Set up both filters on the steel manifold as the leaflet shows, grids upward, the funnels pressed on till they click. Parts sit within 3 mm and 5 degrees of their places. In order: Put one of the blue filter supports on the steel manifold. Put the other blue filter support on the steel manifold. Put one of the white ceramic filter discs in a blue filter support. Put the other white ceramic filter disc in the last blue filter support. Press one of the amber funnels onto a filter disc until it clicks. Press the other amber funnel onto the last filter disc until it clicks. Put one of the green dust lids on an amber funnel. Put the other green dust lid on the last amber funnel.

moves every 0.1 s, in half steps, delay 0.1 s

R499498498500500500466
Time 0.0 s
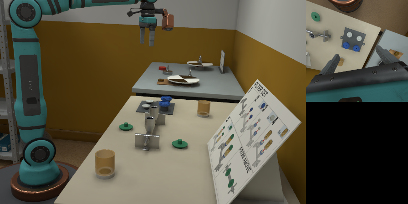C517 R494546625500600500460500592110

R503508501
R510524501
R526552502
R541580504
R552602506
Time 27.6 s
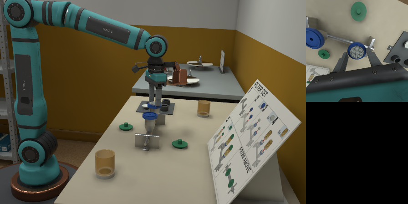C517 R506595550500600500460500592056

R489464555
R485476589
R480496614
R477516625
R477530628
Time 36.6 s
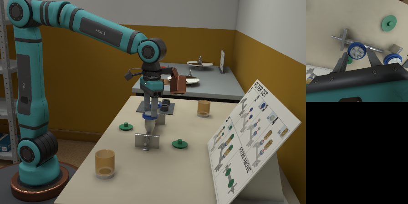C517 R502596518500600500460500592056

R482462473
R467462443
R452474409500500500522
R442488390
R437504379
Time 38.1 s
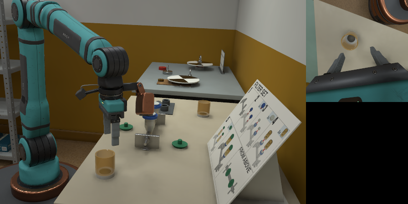C517 R472598458500600501460500592078

hold
R492500488
hold
hold
hold
R498516501
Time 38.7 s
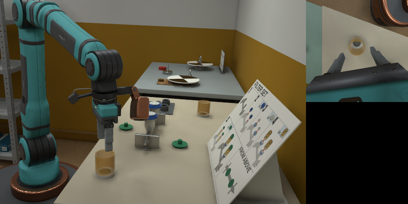C517 R470599455500600500460500592078

R498536501
R498562501
R498574501
R498568501
R497554502
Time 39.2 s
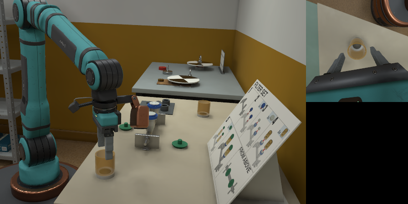C517 R470609455500600500460500592078

R498532501
hold
hold
R497498499500500500469
hold
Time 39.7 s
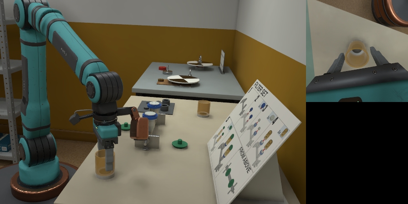C517 R470615455500600500460500592076

hold
hold
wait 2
R499480506
R503462512
R514440536
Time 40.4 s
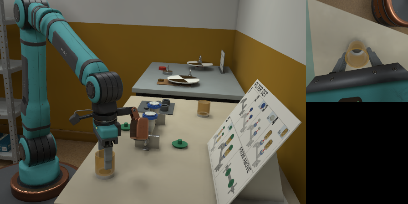C517 R470614455500600500460500592058

R529430562
R541426588
R548424602
R552428612
R554428615
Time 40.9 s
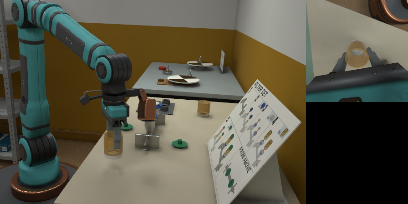C517 R477600469500600499460500592058

R554430615
R554430615
R554430615
R555432617
R555434620
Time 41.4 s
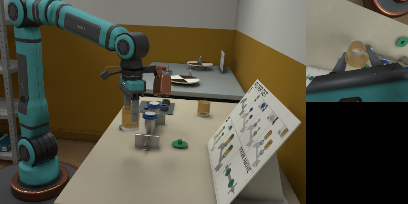C517 R490585494500600499460500592058

R555440620
R553462616
R551486606
R537514578
R522528548
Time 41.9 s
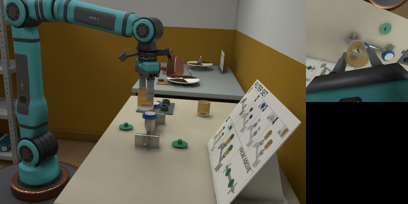C517 R501579515500600499460500592058

R508526523
hold
R499504503
hold
hold
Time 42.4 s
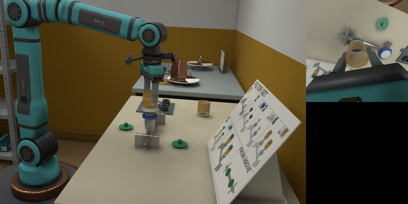C517 R502583518500600500460500592058

R498508501
R498518501
R498524501
R498524501
R498524501
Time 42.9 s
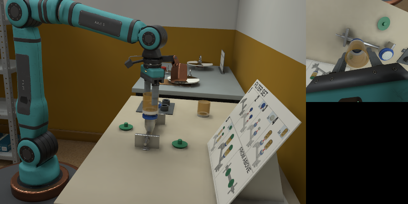C517 R502587518500600500460500592058

R498524501
R498522501
R498528501
hold
hold
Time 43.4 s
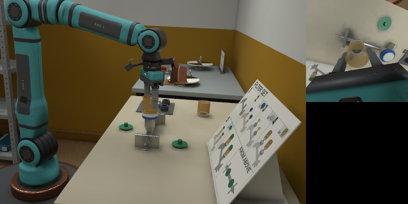C517 R502588518500600500460500592058

R498516501
R498506501
R498504501
hold
hold
hold
R498504501500500500520
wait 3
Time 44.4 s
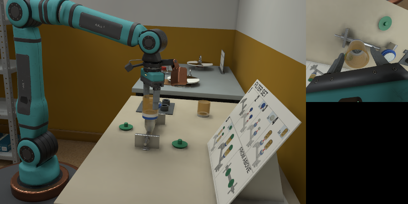C517 R502589518500600500460500592078

R496486501
R496470501
R498446504
R501420512
R508420538
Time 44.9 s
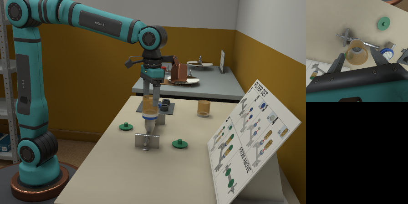C517 R502582519500600500460500592078

R520440573500498500500
R529474606500496500500
R538504623
R548522627502496499500
R557530623502496499500
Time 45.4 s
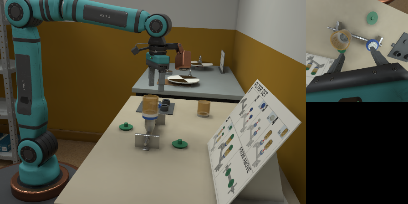C517 R509577537500600499458500591078

R568534618502496499500
R577536612502496499500
R585538607502496499500
R590536604502496499500
R594536599500496500500
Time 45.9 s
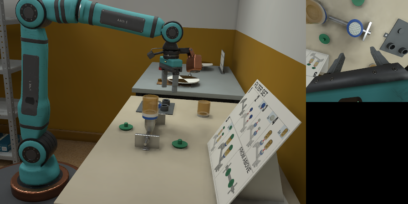C517 R524584559500600500456500590078

R597536596500496500500
R598536594
R599536593502496499500
R599536593
R601534591502496499500
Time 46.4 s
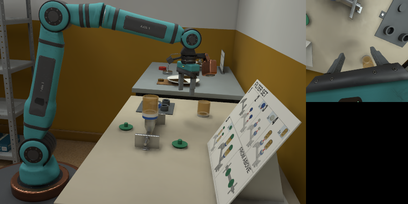C517 R545591578500600500453500588078

R598534591502496499500
R593532587
R580528574501496497500
R562520557
R540512538
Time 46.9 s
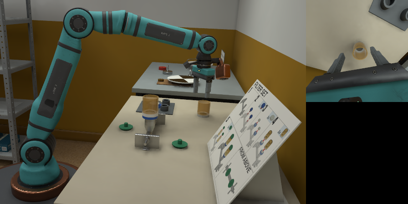C517 R563598594500600500451500587078

R520504520
R507500510500500500500
hold
hold
hold
